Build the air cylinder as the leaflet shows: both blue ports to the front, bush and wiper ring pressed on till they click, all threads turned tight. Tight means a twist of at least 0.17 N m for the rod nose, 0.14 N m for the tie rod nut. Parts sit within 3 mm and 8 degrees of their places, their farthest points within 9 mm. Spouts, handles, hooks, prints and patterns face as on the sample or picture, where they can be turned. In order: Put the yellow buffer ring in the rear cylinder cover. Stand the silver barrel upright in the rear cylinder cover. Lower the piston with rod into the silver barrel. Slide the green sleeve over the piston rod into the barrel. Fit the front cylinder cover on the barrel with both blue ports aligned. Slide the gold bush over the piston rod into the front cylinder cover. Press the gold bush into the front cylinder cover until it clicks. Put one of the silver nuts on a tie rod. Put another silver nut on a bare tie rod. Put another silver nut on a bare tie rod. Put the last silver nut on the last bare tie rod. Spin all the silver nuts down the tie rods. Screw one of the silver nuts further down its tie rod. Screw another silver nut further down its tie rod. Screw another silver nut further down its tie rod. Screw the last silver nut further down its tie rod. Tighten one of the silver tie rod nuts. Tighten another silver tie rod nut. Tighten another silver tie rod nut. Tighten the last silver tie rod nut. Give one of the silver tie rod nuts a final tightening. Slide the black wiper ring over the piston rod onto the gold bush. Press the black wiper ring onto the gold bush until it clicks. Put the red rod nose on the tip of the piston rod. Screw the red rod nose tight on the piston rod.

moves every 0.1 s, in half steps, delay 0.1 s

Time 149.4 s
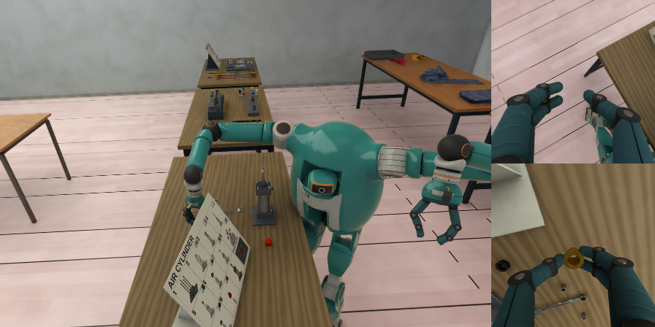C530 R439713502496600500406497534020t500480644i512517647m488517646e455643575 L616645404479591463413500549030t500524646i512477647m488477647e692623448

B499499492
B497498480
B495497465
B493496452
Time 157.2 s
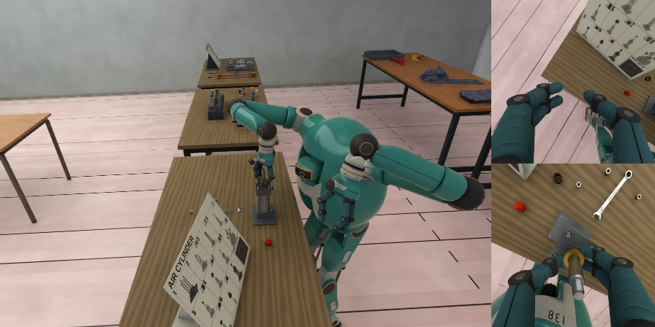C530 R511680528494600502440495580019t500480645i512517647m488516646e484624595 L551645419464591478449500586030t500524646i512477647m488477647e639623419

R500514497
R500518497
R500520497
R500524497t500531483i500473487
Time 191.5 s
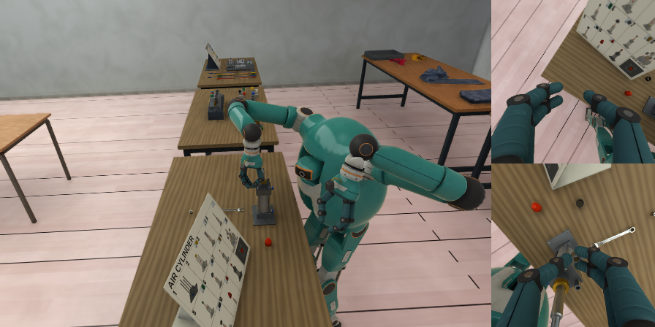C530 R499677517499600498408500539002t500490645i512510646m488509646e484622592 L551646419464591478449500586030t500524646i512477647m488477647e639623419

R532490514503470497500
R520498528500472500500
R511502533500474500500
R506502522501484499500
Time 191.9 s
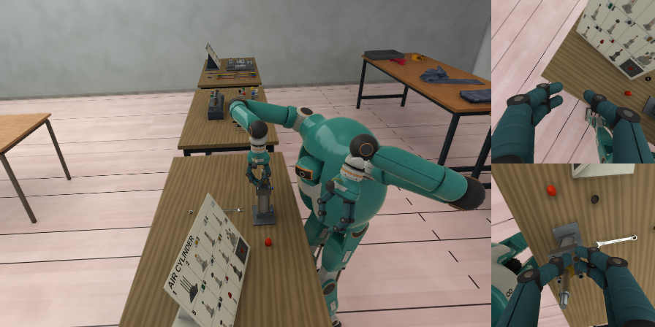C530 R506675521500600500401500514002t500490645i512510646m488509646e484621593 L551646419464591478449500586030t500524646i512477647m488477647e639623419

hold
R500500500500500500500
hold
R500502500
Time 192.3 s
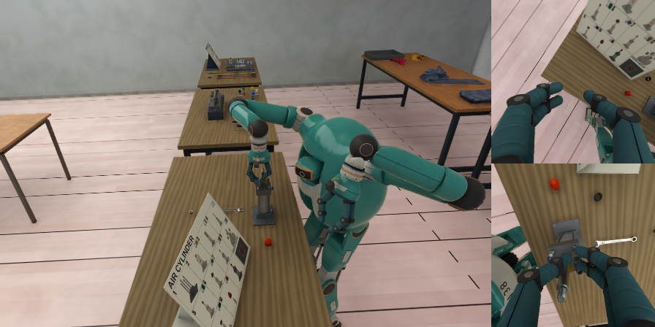C530 R506675522500600500401500512002t500490645i512510646m488509646e484621594 L551646419464591478449500586030t500524646i512477647m488477647e639623419

R499506499
R500510497
R501510499
R500512500
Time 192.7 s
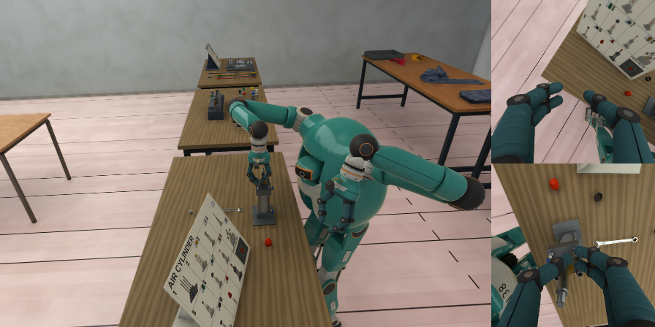C530 R506677522500600500401500512002t500490645i512510646m488509646e484622593 L551646419464591478449500586030t500524646i512477647m488477647e639623419

R500512500
R500512500
R500510500
R500510500
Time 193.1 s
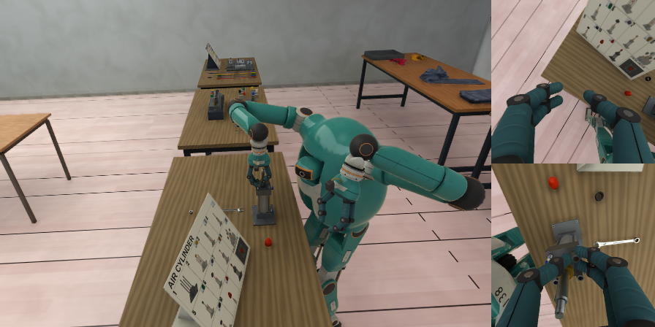C530 R506679522500600500401500512002t500490645i512510646m488509646e484623593 L551646419464591478449500586030t500524646i512477647m488477647e639623419

R500512500
R500512500e501500501
R500512500
R500510500
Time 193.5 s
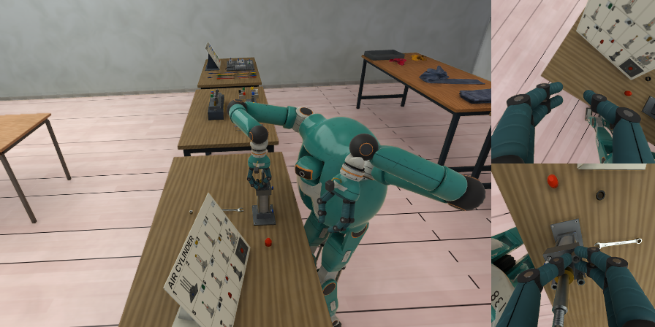C530 R506682522500600500401500512002t500490645i512510646m488509646e484624593 L551645419464591478449500586030t500524646i512477647m488477647e639623419

R501514499t500506498i500497499m500496499
R500510497500508500500
R500508497500520500500i500497499
R500500500500496500500t500507497m500495498
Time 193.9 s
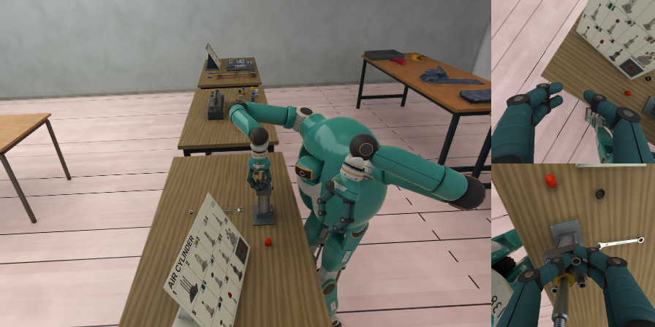C530 R506683522500600500401500516001t500491645i512509645m488509646e484625593 L551646419464591478449500586030t500524646i512477647m488477647e639623419

Rm500494498
Ri500496498
Ri500496499
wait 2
R499500499500514500500t500504498i500498499m500496498
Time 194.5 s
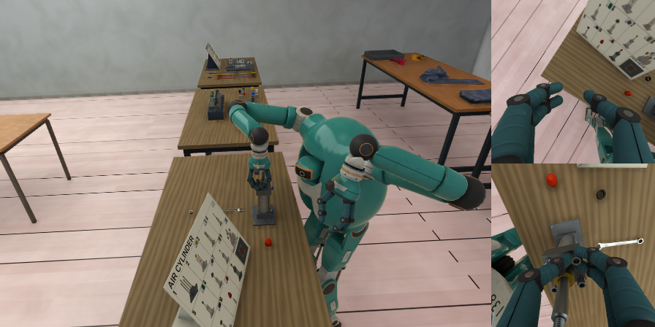C530 R506683522500600500401500513001t500491645i512509646m488509646e484625593 L551646419464591478449500586030t500524646i512477647m488477647e639623419

R499502499500526500500
R499502499500520500500
Ri500499500
Rt500506498i500498500m500495499
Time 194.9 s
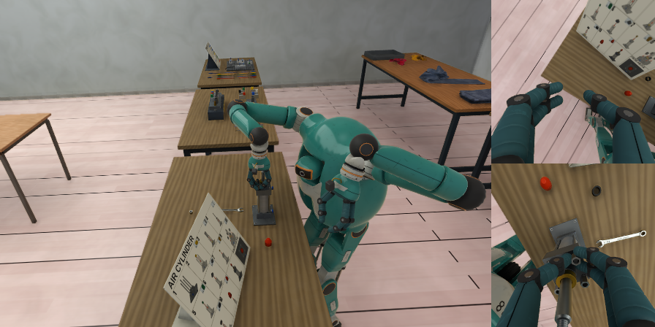C530 R506683522500600500403500525001t500491645i512509645m488509646e484625593 L551646419464591478449500586030t500524646i512477647m488477647e639623419

Rm500494498
Rt500505498i500498499m500495498
R500500500t500502499i500499499m500499499
R500498500t500499500i500501500m500501500
Rt500498500i500503500m500502500
Rt500496500i500504500m500503500
Rt500496500i500505500m500504500
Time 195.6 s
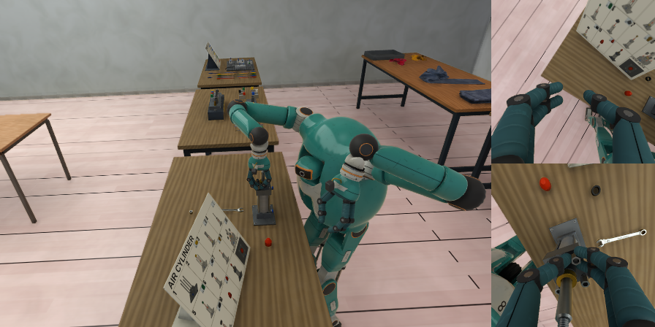C530 R506683522500600500403500525004t500489645i512510646m488511646e484625593 L551646419464591478449500586030t500524646i512477647m488477647e639623419

R500496500t500493500i500507500m500507500
R500480500m500507500
R499464499m500504500
R497456500500504500500i500501501
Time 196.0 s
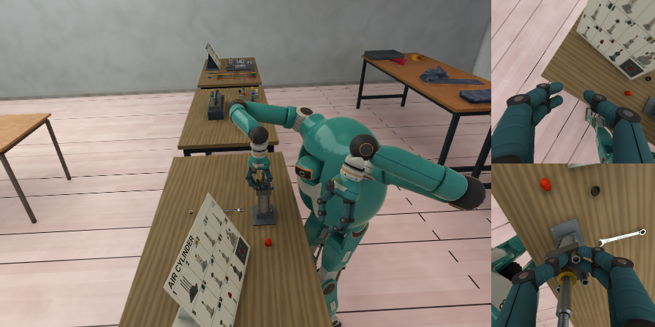C530 R506681522500600500403500525017t500483645i512517646m488517646e484624593 L551646419464591478449500586030t500524646i512477647m488477647e639623419

R494460503500508500500
R477480505
R459504508499506501500
R437526514488516511500
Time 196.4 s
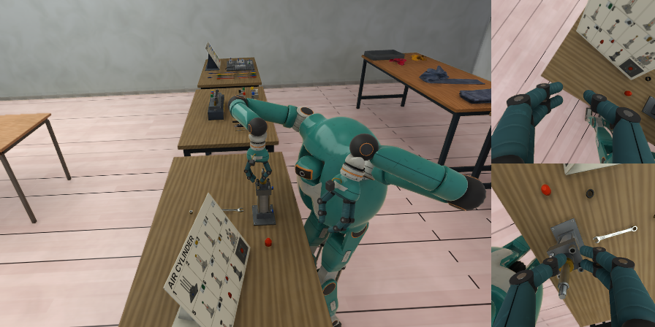C530 R503674523500600500404500529020t500481645i512518647m488518646e485621596 L551646419464591478449500586030t500524646i512477647m488477647e639623419

R423540519478524520500
R417546521472526526500e499522574
R418548520472524526500e502524571
R417550519478522523500
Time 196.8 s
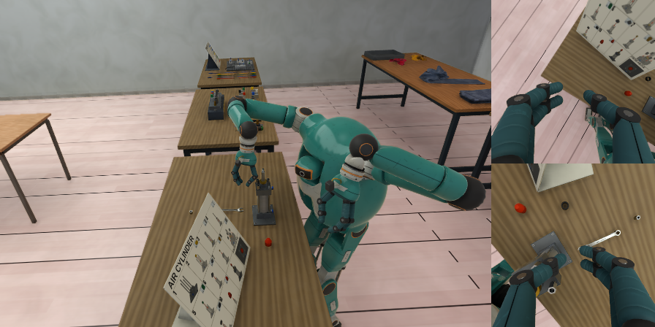C530 R487681526486598487410493544020t500481645i512518647m488518646e484625607 L551646419464591478449500586030t500524646i512477647m488477647e639623419

R416552517484520518500
R413552517493520507500
R411552518500520494500
R410552517509522483500
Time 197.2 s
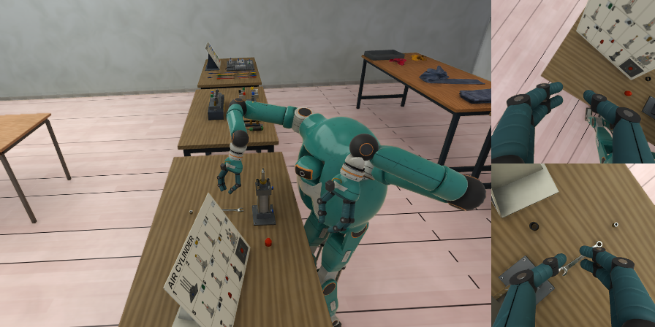C530 R468692530472594479420489559020t500481645i512518647m488518646e484632616 L551646419464591478449500586030t500524646i512477647m488477647e639623419

R410550514515522475500
R416546511517518471500
R424542512517516471500
R429538513514516477500
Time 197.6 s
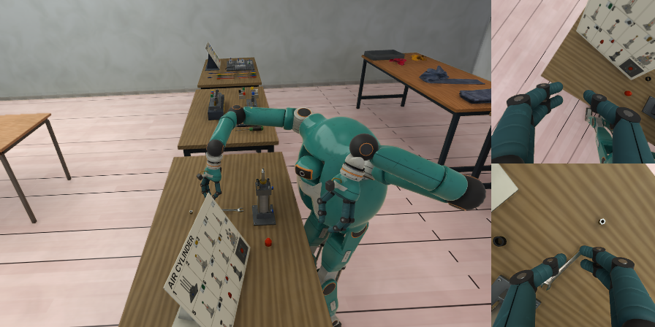C530 R447705533490599493429497571020t500481645i512518647m488518646e482640604 L551646419464591478449500586030t500524646i512477647m488477647e639623419

R426540513508518485500
R431538514505516493500
R448528512503512497500
R469514507501508501500
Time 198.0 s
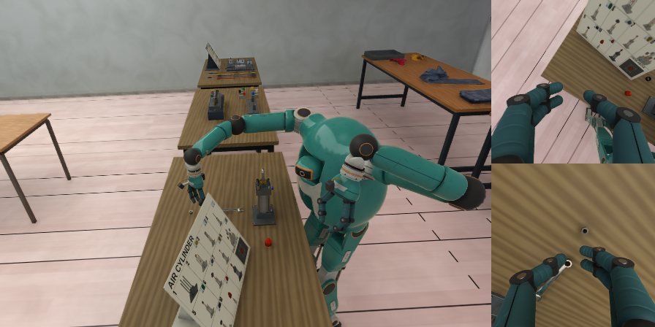C530 R434712536501600499437501578020t500481645i512518647m488518646e482645594 L551646419464591478449500586030t500524646i512477647m488477647e639623419

R487506504
hold
hold
R496502498500496500500t500498501i500502500m500501501
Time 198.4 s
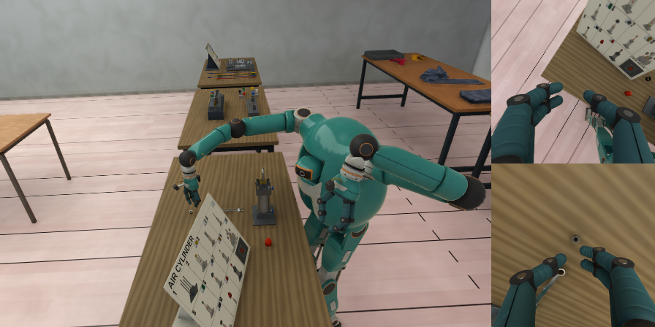C530 R431714537500600500440500580020t500481645i512518647m488518646e482647591 L551646419464591478449500586030t500524646i512477647m488477647e639623419

R494506497500490500500
R493510495500484500500i500501500
R492514494500478500500
R492516494500472500500
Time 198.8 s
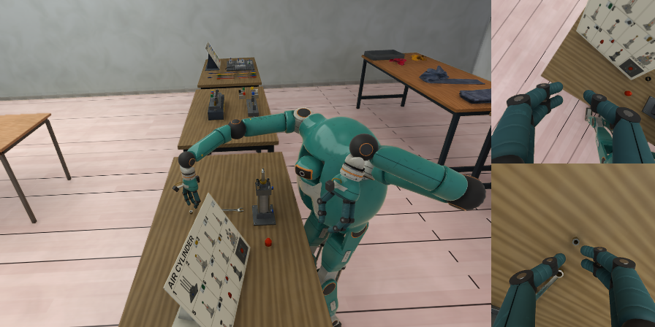C530 R429716536500600500433500574022t500480646i512519647m488519647e482648588 L551646419464591478449500586030t500524646i512477647m488477647e639623419

R490518495500472500500
R490520495501478501500
R492524494501484501500
R493526495500492500500
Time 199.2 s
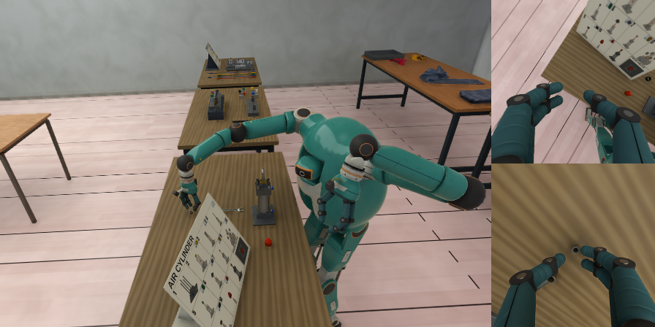C530 R428720535500600500421500561023t500480646i512519647m488519647e483651585 L551646419464591478449500586030t500524646i512477647m488477647e639623419

R496522498
R497514500
hold
hold
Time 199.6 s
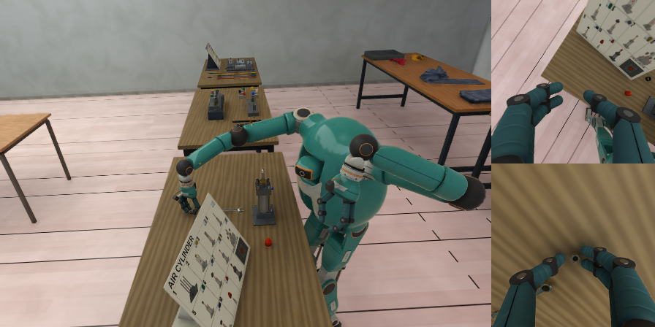C530 R427724535500600500419500559023t500480646i512519647m488519647e484653581 L551646419464591478449500586030t500524646i512477647m488477647e639623419

hold
R501502499t500506500i500495500m500494500
R503504500
Rt500506500i500495500m500494500
Rt500506500i500494500m500494500
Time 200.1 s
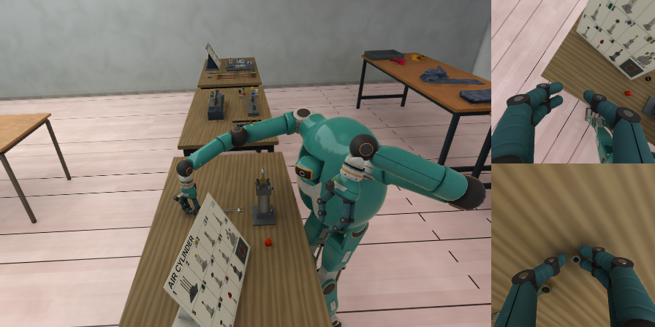C530 R427725535500600500419500559015t500484646i512516647m488516647e484654581 L551646419464591478449500586030t500524646i512477647m488477647e639623419

Rt500506500i500495500m500494500
Rt500506500i500494500m500494500
Rt500502499i500499499m500498499
Rt500504498i500497499m500497498
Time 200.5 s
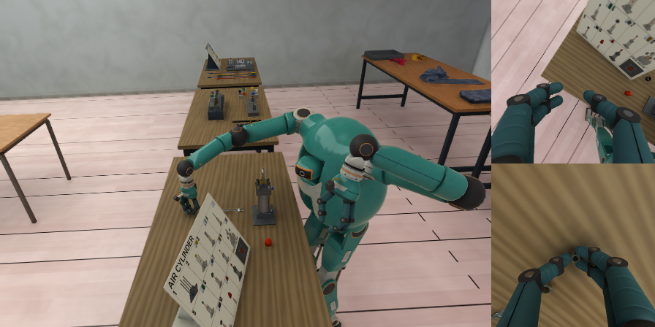C530 R427725535500600500419500559004t500489646i512511647m488510648e484654582 L551646419464591478449500586030t500524646i512477647m488477647e639623419

Rt500507496i500495497m500494497
R500496500t500509496i500494498m500493497
R500480500m500493497
R500462500500502500500
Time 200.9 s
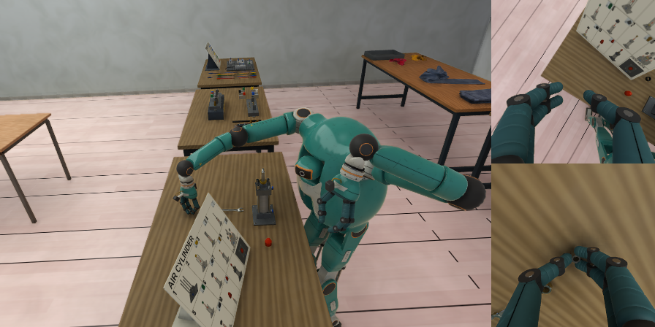C530 R427725535500600500419500559002t500491645i512510646m488510647e484654582 L551646419464591478449500586030t500524646i512477647m488477647e639623419

R506456497500506500500i500494498m500493497
R515462492500510500500
R534476480500514500500
R550488471500518500500
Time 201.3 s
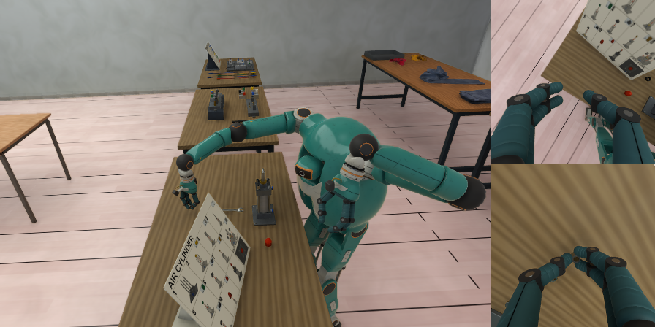C530 R428716534500600500421500562001t500491645i512509646m488509647e483649584 L551646419464591478449500586030t500524646i512477647m488477647e639623419

R551498470500516500500
R542500475500512500500
R525502486
R509500495499502499500
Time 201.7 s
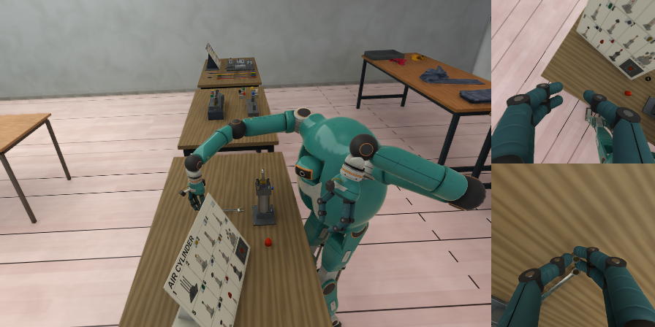C530 R438715528499600500429499570001t500491645i512509646m488509647e482647588 L551646419464591478449500586030t500524646i512477647m488477647e639623419

hold
hold
B500500499
B498501492
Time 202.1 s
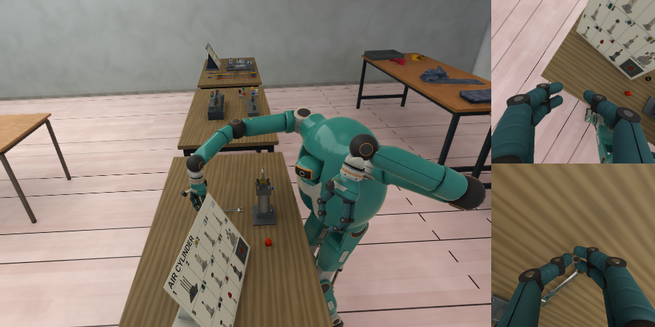C530 R440715527500600500430500571001t500491645i512509646m488509647e482647588 L551646419464591478449500586030t500524646i512477647m488477647e639623419

B494504480
B489507465
R503498500 B485510452
B482512441
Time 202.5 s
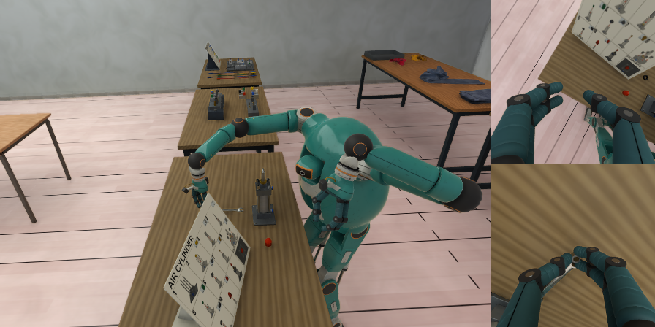C530 R441715536500600500434500575001t500491645i512509646m488509647e488647594 L546646421463591480454500589030t500524646i512477647m488477647e635623416

B480514434
B478515429
B478515428
B479515429
